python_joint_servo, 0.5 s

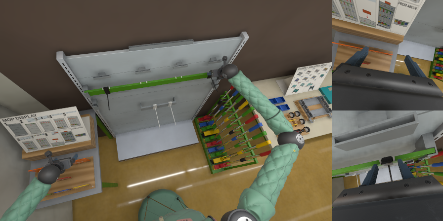R joints 78 65 -70 93 67 -68 32, 914 -537 436, 57 -3 -82, -5 -100 0, 55. L joints 76 90 -89 128 60 -55 44, 622 503 291, 51 -2 -86, -5 -100 0, 102. Torso joints 858. Base. Camera 339 67 1355, 37 -20 -91, -28 -95 9
right.servo_j([1.354, 1.134, -1.222, 1.619, 1.174, -1.194, 0.551])
right.gripper.move(0.055)
left.servo_j([1.321, 1.579, -1.560, 2.237, 1.047, -0.967, 0.774])
left.gripper.move(0.102)
torso.move(0.858)
base.move(0.000, 0.000, 0.000)

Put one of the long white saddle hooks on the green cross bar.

right.servo_j([1.374, 1.166, -1.198, 1.708, 1.182, -1.255, 0.594])
left.servo_j([1.321, 1.579, -1.560, 2.238, 1.046, -0.966, 0.775])
